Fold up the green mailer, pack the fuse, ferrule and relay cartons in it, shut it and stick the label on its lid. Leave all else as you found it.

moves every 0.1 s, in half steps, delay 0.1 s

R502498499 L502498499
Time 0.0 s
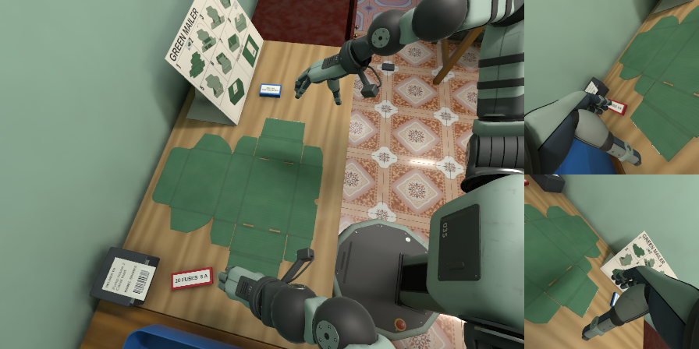C566 R525623354501600500405500531080t513490603i518589604m503590605r489590602e611580368 L483641252500600501595501469081t513510603i518411604m503411605r489410602e544574189

R502494499 L502494499
R502482499e497484500 L502482499e498484501
R502466499e498466501 L502466499e497466502
R503452498e497454500 L502452499e498456501
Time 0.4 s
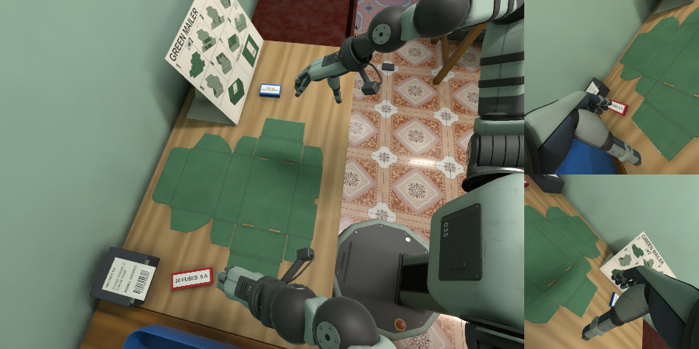C566 R525619354501600500405501531080t513490603i518589604m503590605r489590602e611576368 L483637252500600501595501469081t513510603i518411604m503411605r489410602e545571189

R504446499e499452496 L503446498e501454502
R502448499e498454497 L503448500e501456502
R502454499e496456498 L503454500e500458503
R502460499e497460500 L502460499e497460502
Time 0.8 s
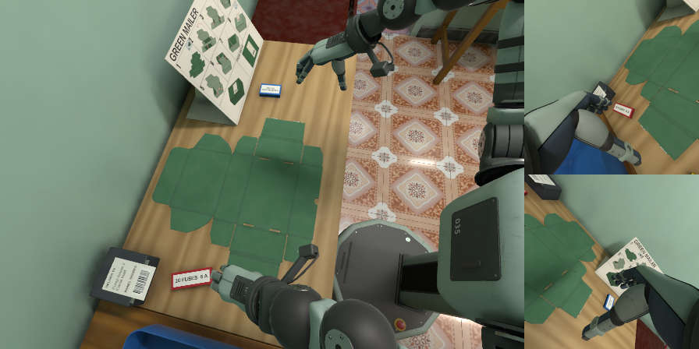C566 R525608354501600500405501531080t513490603i518589604m503590605r489590602e611566367 L483626252500600501595501469081t513510603i518411604m503411605r489410602e545561189

R502460499e497460500 L502460499e497460502
R502460499e496460501 L502462499e497460502
R502468499e497464505 L502470499e493462501
R502484499e498478504 L502484499e493478501
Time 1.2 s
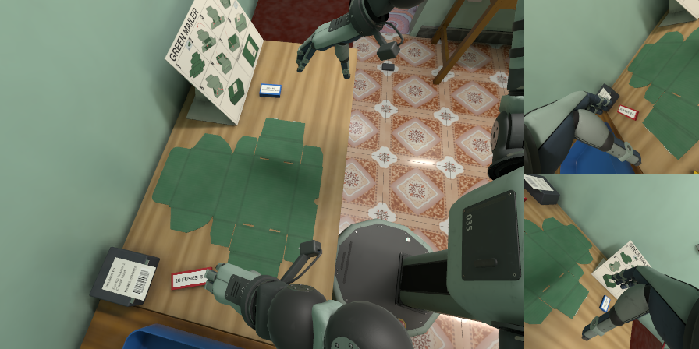C566 R525600354501600500405501531080t513490603i518589604m503590605r489590602e611557368 L483618252500600501595501469081t513510603i518411604m503411605r489410602e545552189

hold
hold
hold
hold
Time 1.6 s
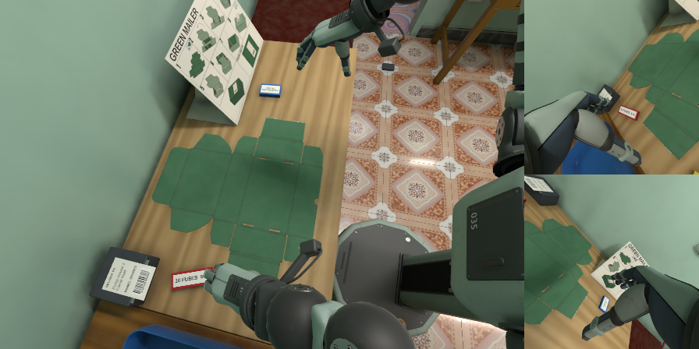C566 R525600354501600500405501531080t513490603i518589604m503590605r489590602e611557368 L483618252500600501595500469081t513510603i518411604m503411605r489410602e544551189

hold
B499494502
B498481507
B496466512
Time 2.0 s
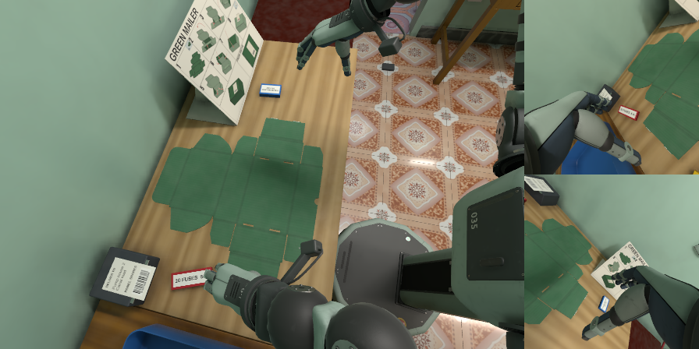C566 R525600354501600501405501530080t513490603i518589604m503590605r489590602e611557371 L484618252500600501595500470081t513510603i518411604m503411605r489410602e546551191

B494455516
B493447518
B494445519
B495450518
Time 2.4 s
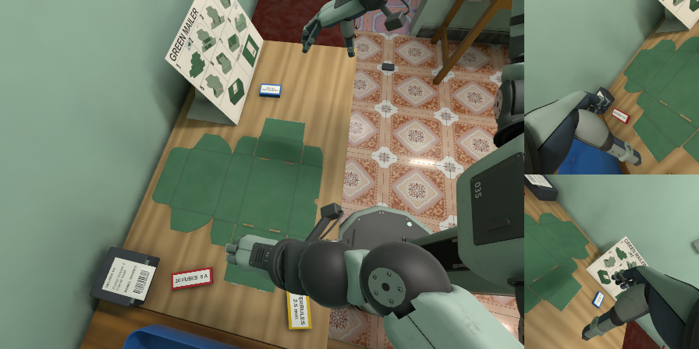C566 R530600371500600500403500525080t513490603i518589604m503590605r489590602e614557390 L494617267499600500597501475081t513510603i518411604m503411605r489410602e559551207

B495459515
B496471511
R501496489 B498486505
hold
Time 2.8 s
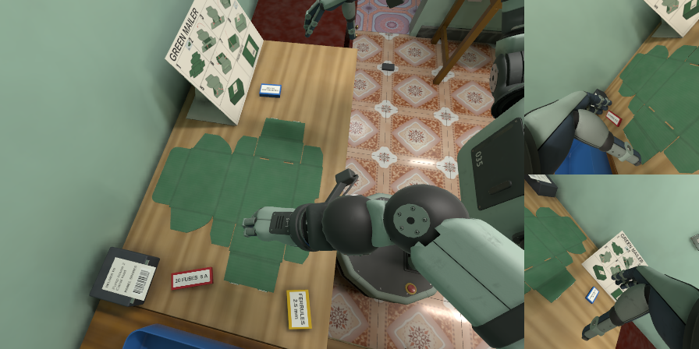C566 R532600380501600500402501522080t513490603i518589604m503590605r489590602e615556401 L499618275499600500598501478081t513510603i518411604m503411605r489410602e566552217

L501500492
hold
hold
hold
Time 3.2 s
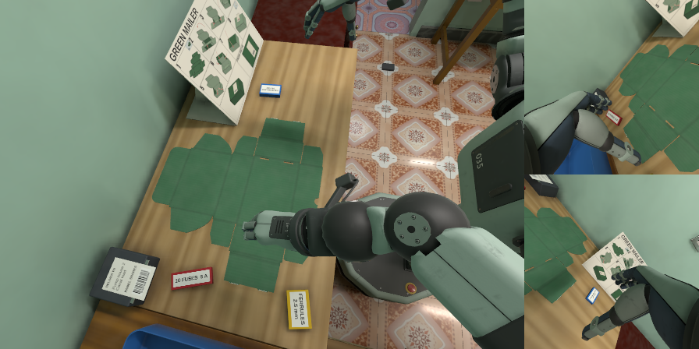C566 R531600379501600500402501522080t513490603i518589604m503590605r489590602e615557401 L499618273500600501598500478081t513510603i518411604m503411605r489410602e566551217

hold
hold
hold
hold
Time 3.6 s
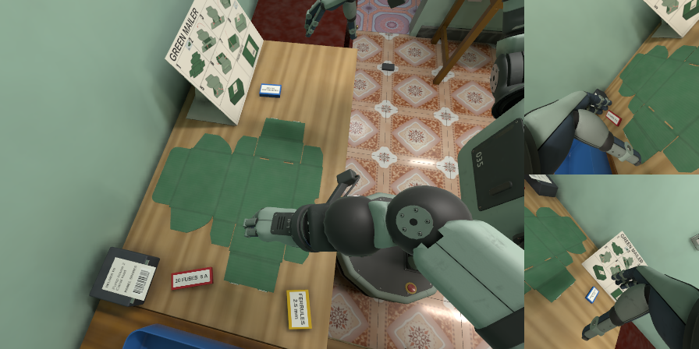C566 R531600379501600500402500522080t513490603i518589604m503590605r489590602e615557401 L499618274500600501598500478081t513510603i518411604m503411605r489410602e566551217

hold
Lm500503500
Li498500500m500520498r500513501
Li496500500m500543483r500537494
Li496500500m502547463r502553471
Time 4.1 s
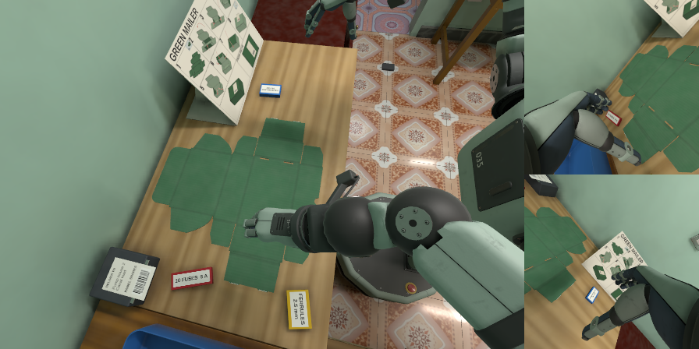C566 R531600379501600500402501522080t513490603i518589604m503590605r489590602e615557401 L499618274500600500598500478076t513510603i516411604m503433602r489426603e566551217

Li497500500m502529463r502540456
Lm502511477r502519464
hold
Lm500501496r500501494
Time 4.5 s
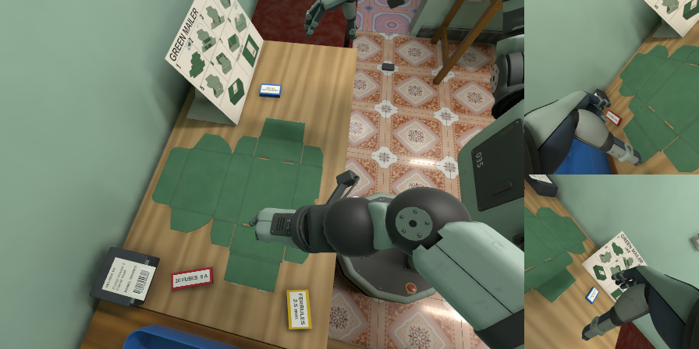C566 R531600379501600500402501522080t513490603i518589604m503590605r489590602e615557401 L499618274500600501598500478061t513511603i513411604m505463566r491467560e566551217

R502500499 L502500499r500499496
R489518493 L488518494499502498500r500499497
R474542487500498497500 L472544487499502496500m500500499
R458564482499498496500 L455568482499504493500
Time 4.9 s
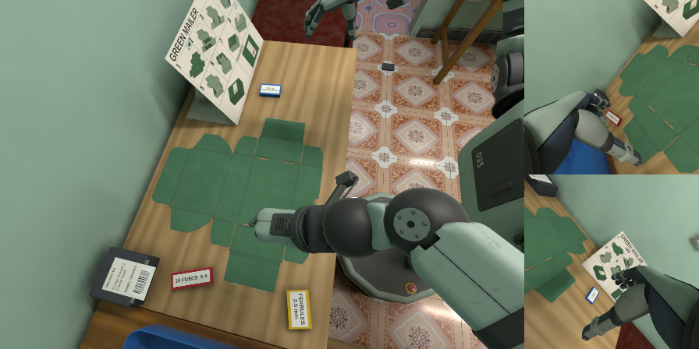C566 R530603379501600500402501521080t513490603i518589604m503590605r489590602e612557401 L497620273500600500597500478061t513511603i513411604m505463563r491466556e563553218

R448576480498498494500 L447578478498504491500
R447582478498498494500 L444582478498504491500
R451580477499498496500 L447582478498504494500
R451580477499496496500 L450582478498506494500
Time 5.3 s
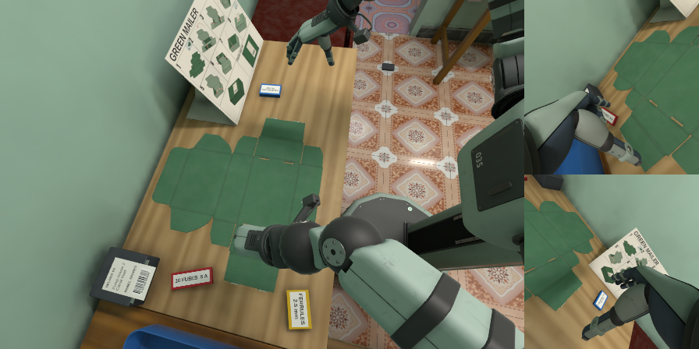C566 R517622374506600499402506520080t513490603i518589604m503590605r489590602e600561398 L484640268508600498596492475061t513511603i513411604m505463563r491466556e553562220

R451580477499496496500 L448580480499506493500
R450580478499498496500e433540479 L450584481499504493500
R448580480499498496500 L456588486498502494500
R448580480498498497500 L471584492
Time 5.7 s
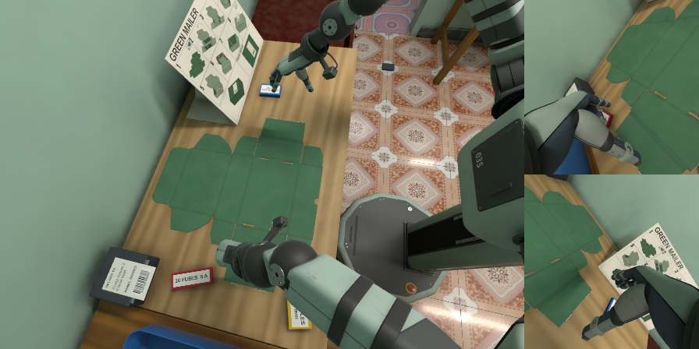C566 R508638370510600499402510518080t513490603i518589604m503590605r489590602e586568393 L474656265513599497595487472061t513511603i513411604m505463563r491466556e543575226

R450580478498498497500 L483572498
R455584482499498496500 L496544501
R460586485499498496500
R471580492 L503500500
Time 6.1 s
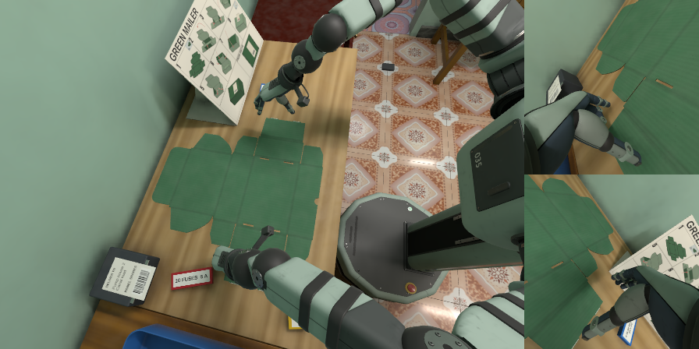C566 R497656366514599498402514516080t513490603i518589604m503590605r489590602e573578386 L470669264514599496595486472061t513511603i513411604m505463563r491466556e540581228

R484570500
R494546502
hold
hold
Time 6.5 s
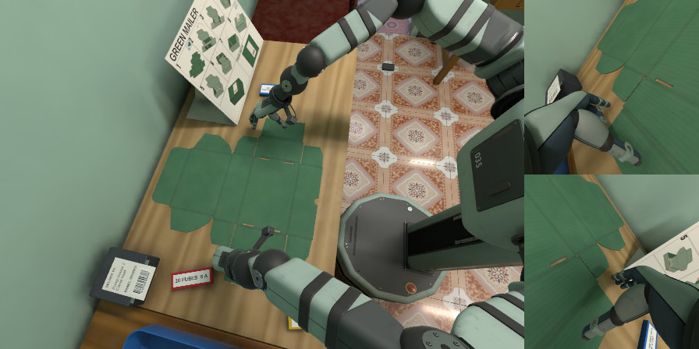C566 R493669365514599498402514516080t513490603i518589604m503590605r489590602e569584385 L470669264513599496595486472061t513511603i513411604m505463563r491466556e540581228

hold
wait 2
L503498500
hold
hold
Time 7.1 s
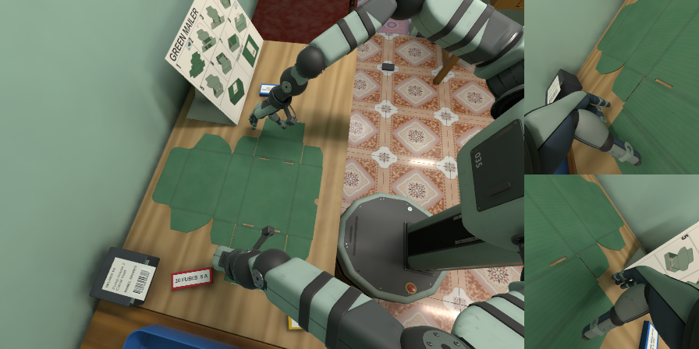C566 R493669365514599498402514516080t513490603i518589604m503590605r489590602e570584385 L470669264513599496595486472061t513511603i513411604m505463563r491466556e540581228

hold
R507514499 L504514499
R510530497 L507530499
R509534498 L506534498
R504526499 L504524499
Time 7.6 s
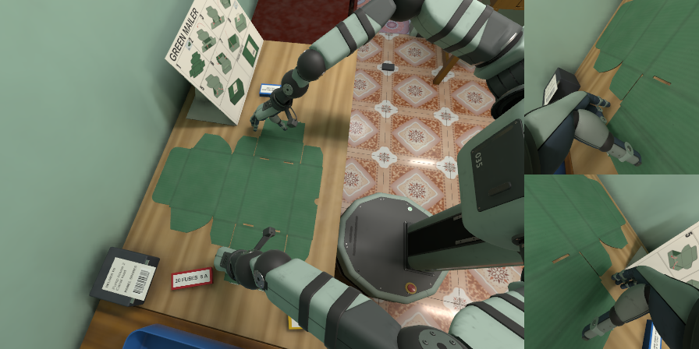C566 R495673365514599498402514516080t513490603i518589604m503590605r489590602e569587385 L471673264513599496595486472061t513511603i513411604m505463563r491466556e539584228

L504512499
R502504499
hold
hold
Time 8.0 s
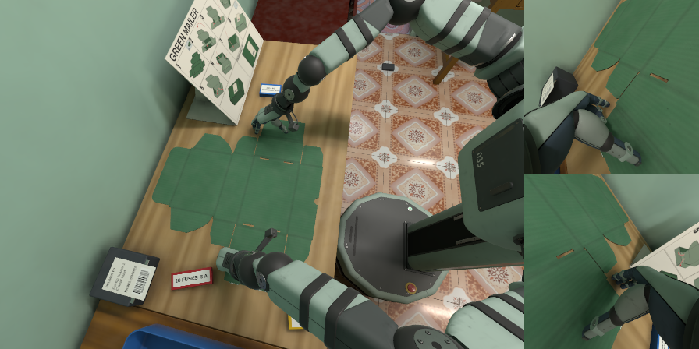C566 R495675365513599498402513516080t513490603i518589604m503590605r489590602e569588385 L471674264512599497595488472061t513511603i512410604m505463563r491466556e539584227

R514502504 L514504502e499506496
R527500512500498500500e517500528 L526500507
R535500525m500498501 L537498521
R536500535 L541496536i502504502
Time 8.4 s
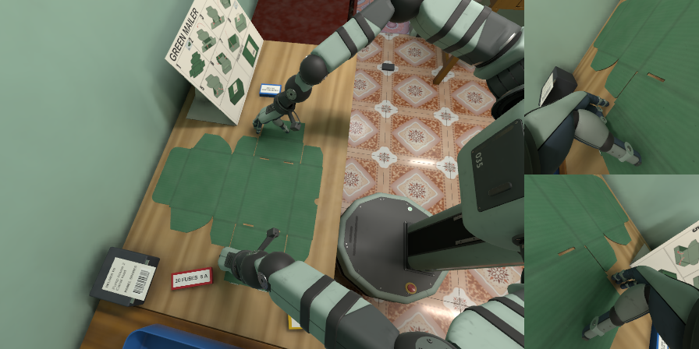C566 R499675367513599498402513515080t513490603i518589604m504591605r489590602e572587390 L475674266512599497595487472062t513511603i512408603m505463563r491466556e539583226

R531500542499500498500m500497501 L539498543i502504502
R524500540 L531500542i502504502
R515500526 L518500526
Rm499498500 L507500509
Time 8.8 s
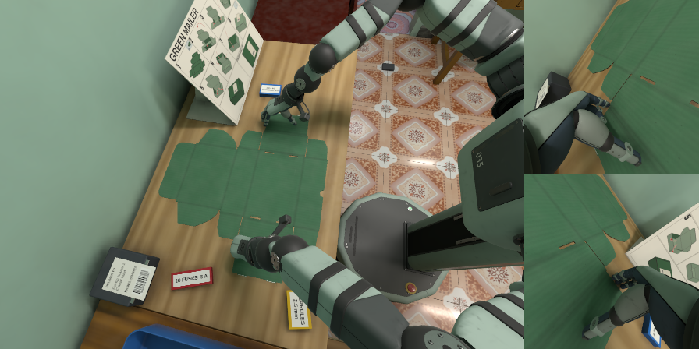C566 R504675375513599498402513515080t513490603i518589604m504590605r489590602e577586396 L481674274513599496595487472061t513511603i513411604m505463563r491466556e539581229

hold
Rm499499500
B499500500
B492500500
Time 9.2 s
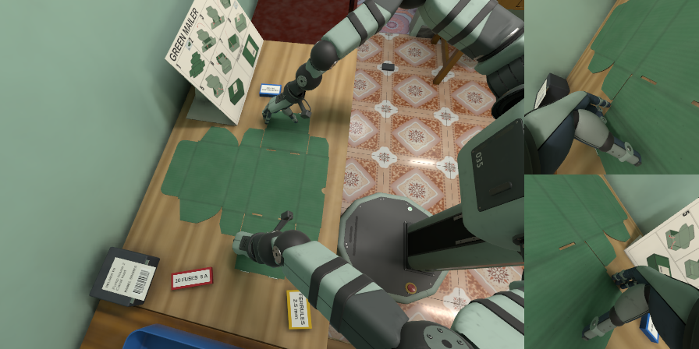C566 R504675375513599498402513515080t513490603i518589604m503589605r489590602e577586396 L481674274513599496595487472060t513511603i513412604m505463563r491466556e539581229

B479500499
R509500498 B464500498
B452500498
Rm500495502 Li501505502 B444500498
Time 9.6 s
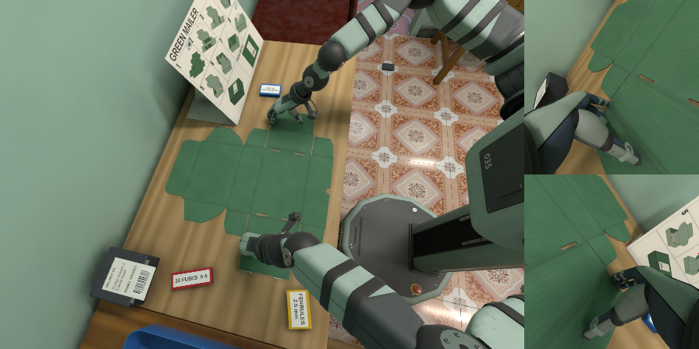C566 R514675373513599498402513515080t513490603i518590604m503592604r489590602e591586394 L491674272513599496595487471062t513511603i513409603m505463563r491466556e553581226

Ri500498501 B441500498
Rm500497501 Li500503501 B443501497
Ri500499500 B449501498
Ri500501500 B459500498
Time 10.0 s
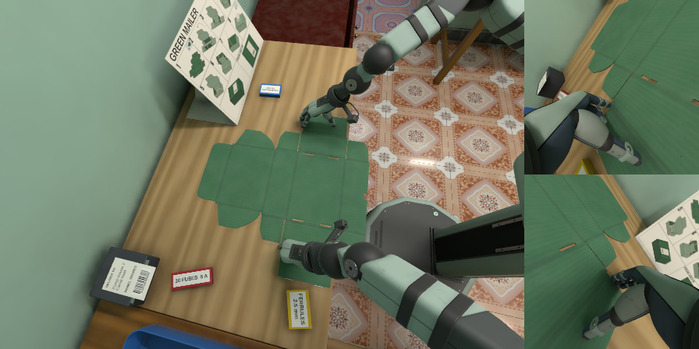C566 R542675368513599498402513516080t513490603i518588605m503588606r489590602e615586388 L519674267513599496595487471060t513511603i514412604m505463563r491466556e576581222

Rm500499500 Li500501500 B472500499
Ri500501500 B487500499
Li499500500
Rm500501499 Li499499500
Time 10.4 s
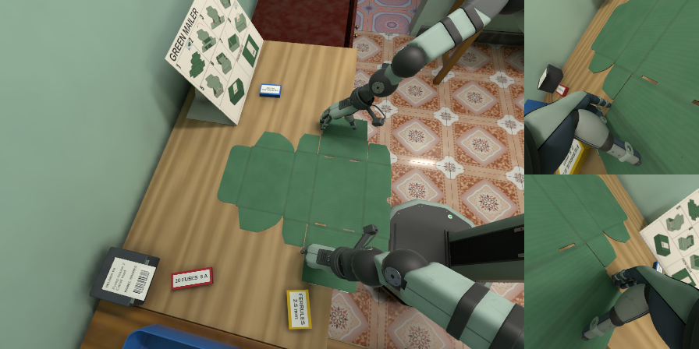C566 R550675366513599498402513516080t513489603i518590604m503588606r489590602e623587386 L526674266513599496595487470059t513511603i513414605m505463563r491466556e583581221

hold
Rm500506499 Li500497499
Li500496499
Rm501505500
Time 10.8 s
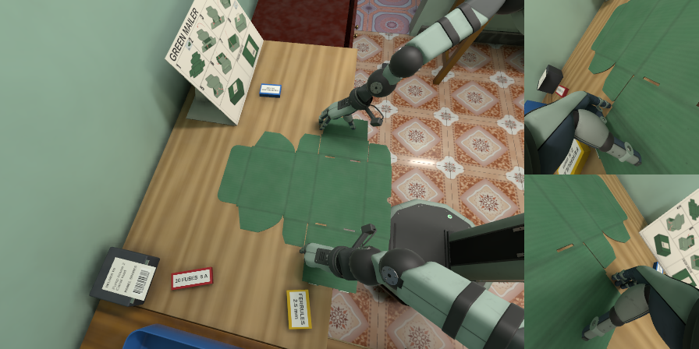C566 R549675366513599498402513516080t513489603i518589604m503589605r489590602e623586386 L525674266513599496595487470060t513511603i513412604m505463563r491466556e583581220

Rm501504500 Li500497499
hold
Rm500503500
R502498499 L502498499500500500500t500499500i501500500
R491492492 L495490491500498500500t500496501i500504501
R479482483500496500500m500501500 L486478483t500493501i500508502
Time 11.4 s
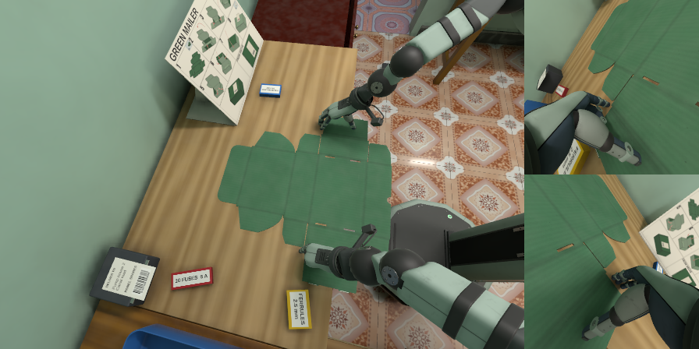C566 R549675366513599498402514516080t513489603i518589604m504592605r489590602e622586386 L525673265513599496595487471059t513509604i513412604m505463563r491466556e583581220

R480462475497492500500m500499500 L498458491501500504500t500491498i500510497
R489444470496488501500m500498500 L521442514503506510500t500490493i500511493
R492456461491480502500m500498500 L548452541506512518500t500489488i500510488
R485484448487472503500 L563478560510516525500t500490492i500505496
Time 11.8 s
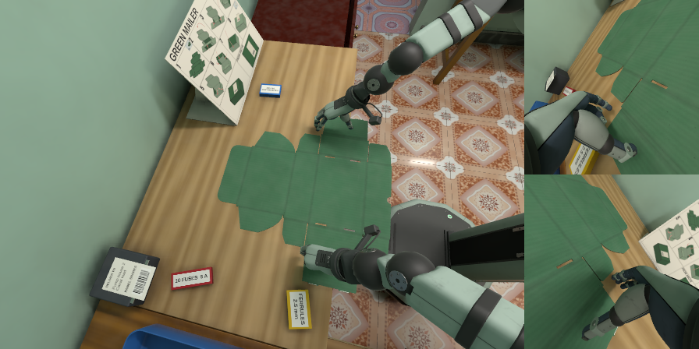C566 R545666359513599496401514506080t513490603i518589604m504591605r489590602e621582383 L528664268505600498594494467038t513496598i513427598m505463563r491466556e587574216

R477502442485468504500 L566494570512518528500t500488499i501511498m500500498r500500498
R476506440485468504500 L564498572514518527500t500500498i500500498m500500499r501500500
R477506442485468504500 L570500569514518527500t500497498i500502499r501500500e492512509
R478506441485466504500 L578504566513518526500t501487496i501512497m500500499r500500499e487518516
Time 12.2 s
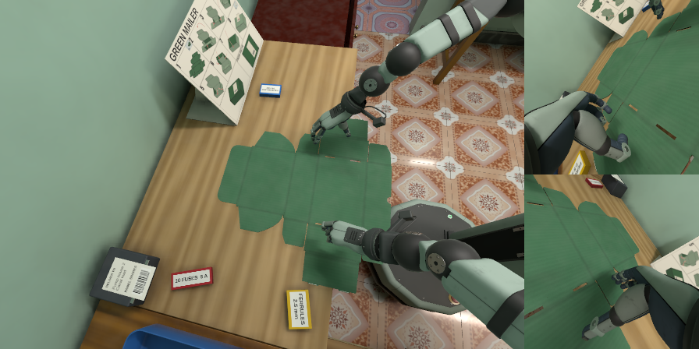C566 R540667348513599489402511484080t513490603i518589604m504590605r489590602e618586380 L540663282488599507589514456028t513489595i513432595m505463561r492466555e587574217

R478504441485468504500 L584508558510516523500t500503498i500498497m500500501r499500500
R478504441484468502500 L588514550509514518500t500501499i500499499
R478506441484468502500 L590518543508512514500t500503498i500497498r500500501
R478506441485468504500 L592522539507510509500t500502498i500498498
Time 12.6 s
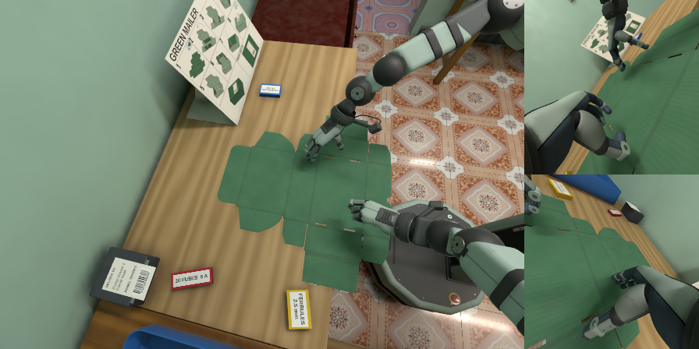C566 R534669333515597480410505457080t513490603i518589604m504590605r489590602e612592374 L560666295473595518579532448025t513487592i513434593m505463562r491466555e583577224

R477506442484468505500 L586522534505508506500t499505499i499496498
R477506442485468504500 L572518530502508506500e484536564
R478506443485470504500 L546510520502506506500e490530539
R479504445487472503500 Lt500501500
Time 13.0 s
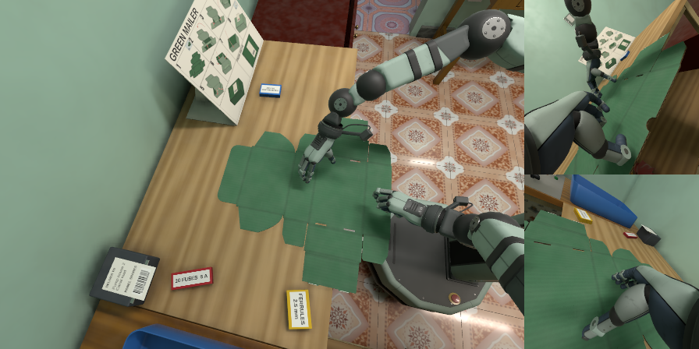C566 R529670322518595474421498439080t513490603i518589604m504590605r489590602e606601362 L574670301470593522575537444031t512491591i513430591m505463562r492466555e580584237

R489502463491482502500 L504500499
L504498499
R503498500
hold
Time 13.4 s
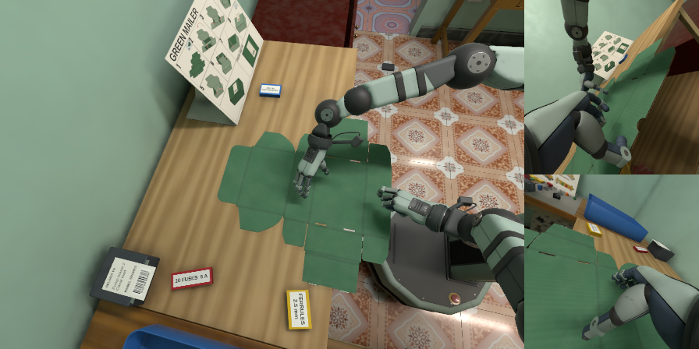C566 R527670316519594471428494431080t513490603i518589604m504590605r489590602e603606356 L575670301470593522574538445032t512491591i513430591m505463562r492466555e580584237

hold
R506512501 L508524501501500502500
R508522501 L512546503502500503500e506498562
R508526501 L499546506502500503500e520478596
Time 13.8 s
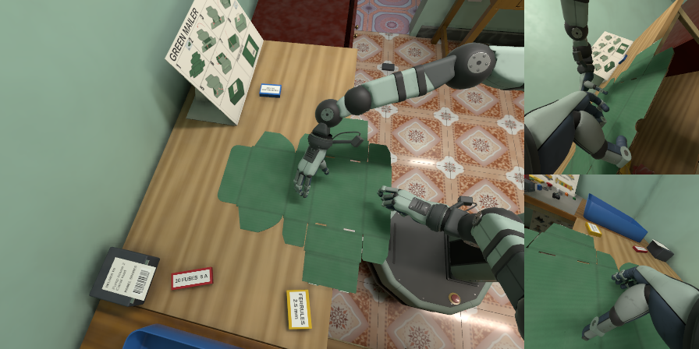C566 R527673316520594471428494431080t513490603i518589604m504590605r489590602e604608356 L576676301469592523574539445032t512491591i513430591m505463562r492466555e580585243

R508526501 L482528509502500503500e531468600
R511526501 L469504509504500505500e529468569
R508524501 L468482508504500505500e524468534
R510526500 L475460504505500506500e520462509
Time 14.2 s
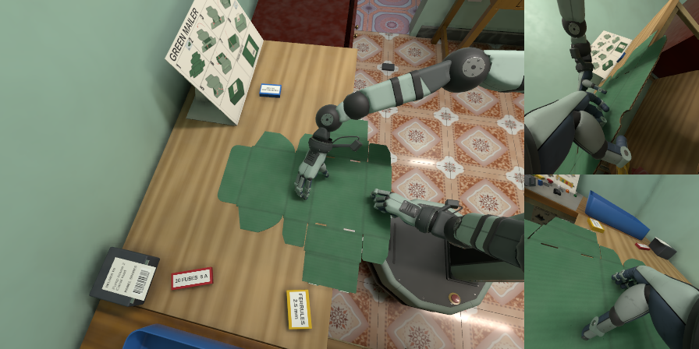C566 R528676316519594471428493431080t514490603i518589604m504590605r490590602e603610355 L571678303466591525573542446032t512491591i513430591m505463562r492466555e586578257

L480444503506500508500e521456494
Rt499500500 L471440508506500508500
L460442511505500506500t498497499
L448450515t498496499
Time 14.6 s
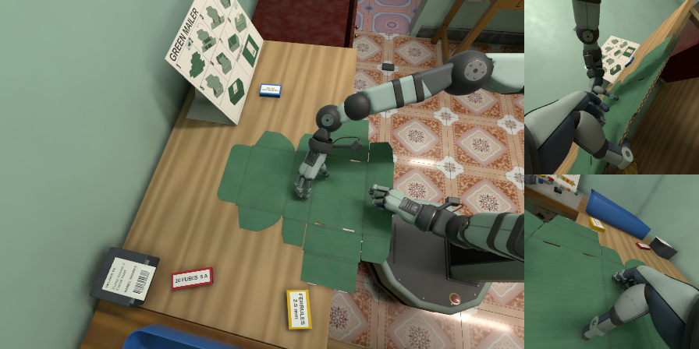C566 R528676316519594473428494430080t513490603i518589604m504590605r490591602e603610354 L565666303462588529570548447035t514494592i513430591m505463562r492466555e591569255

L440464517t497495499
L434480517500500500500
Rm499499500r499498501 L434496517499498498500t498496499
Rt499499499 L440510514496490495500
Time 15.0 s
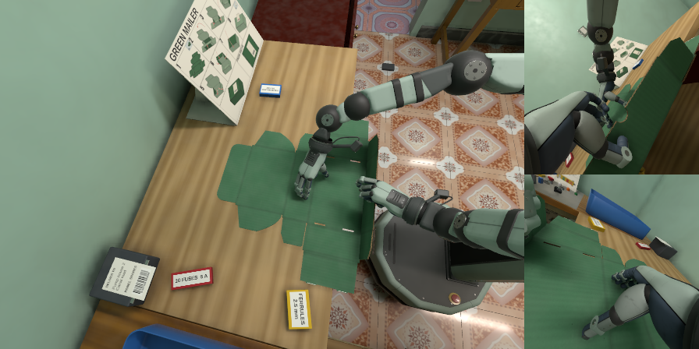C566 R528676316519594472428494431080t513490603i518589604m504590605r490591602e603610355 L553662307462588528571547447032t513492591i513430591m505463562r492466555e592566254

L449520510494482492500
Rr499498501 L455526505494478489500
Rt499499500 L461528503494476489500t498498499
Rr499497501 L473518501495484494500
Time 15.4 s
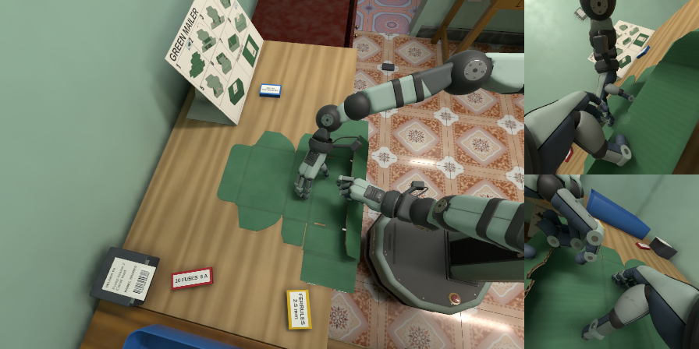C566 R528676316519594473428494431080t512490603i518589604m503590605r490591602e603610355 L545666308465591521579541455031t513490591i513430591m505463562r492466555e590570256

Lt497499500
L487514500
Rt502499500r500496501 Lt498500500
hold
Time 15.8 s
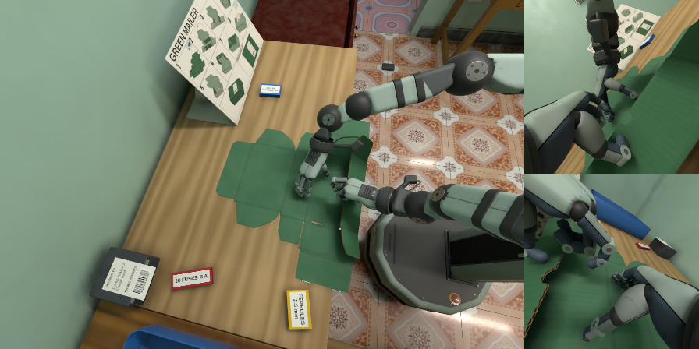C566 R528676316518594472428494431080t511489603i518589604m503590605r489591602e603611355 L543666308466592518582538458030t513490591i513430591m505463562r492466555e590571256

Rt502500500 Li504505504m500505502r500504503
Li505507504m500501506r500500507
Rt502500500 Li504507504m499496511r499497510
Rt503500500r500496501 Li501508503m499495511r499497511
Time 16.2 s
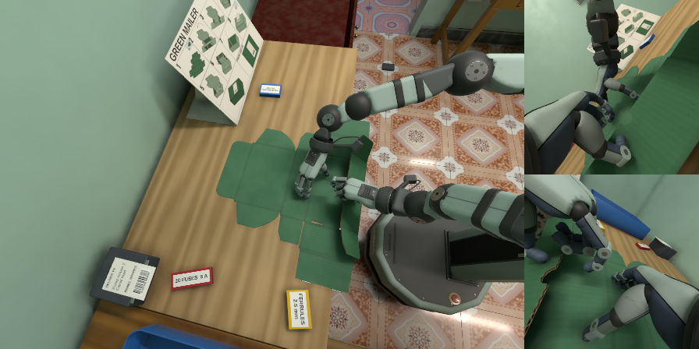C566 R528676316518594472428494430080t511489603i518589604m503590605r489591602e603611354 L543666308466592518582538458028t512490591i517437596m505463571r491466564e590571256

Li500508503m499494511r499495510
Rt503501500 Li500505503m500492510r499494510
Li500500503m500491510r500493510
Rt503502500 Li500497503m500490509r500492509
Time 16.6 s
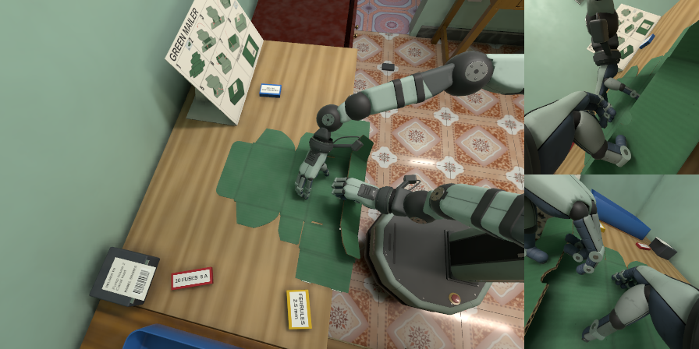C566 R528676316519594473429494430080t512488602i518589604m503590605r490591602e603611354 L543666308466593518582538458029t512490591i517442599m504456583r490460575e590571256

Rt504503501 Li500496503m500489509r500490509
Rt504504501r499495501 Li500496503m500487508r500489508
Rm501500500 Li500495502m500486507r500488507
Rt504506502 Li500495502m500485505r500487506
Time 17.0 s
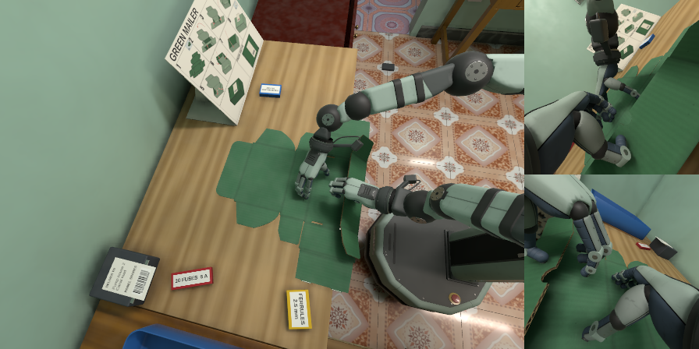C566 R528676316519594473429494430080t512489602i518589604m503590605r490590602e603611354 L543666308466593517582538458039t512490591i517436603m504441594r490448586e590571256

Rt504506502 Li500494502m499487504r500490505
Rt504507502 Li500495502m499490504r500493504
Rt504508502 Li500495501m500493503r500495504
Rm499500500 Li500495501m500494503r500496504
